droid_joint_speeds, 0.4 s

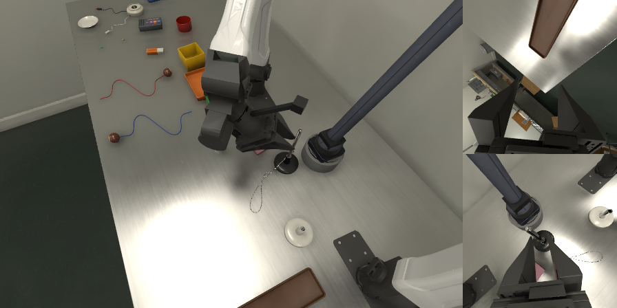R joints 50 2 122 61 48 80, 104 -21 108, -56 37 -74, 54 84 1, 28. L joints -28 -13 126 46 56 -2, 320 334 103, 52 -35 -78, -19 84 -50, 75. Camera 335 197 563, -18 -46 -87, -93 37 -1

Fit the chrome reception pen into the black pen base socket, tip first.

[-0.06, 0.01, -0.03, 0.08, 0.00, -0.07, 0.58, 0.00, 0.00, 0.00, 0.00, 0.00, 0.00, 0.00]
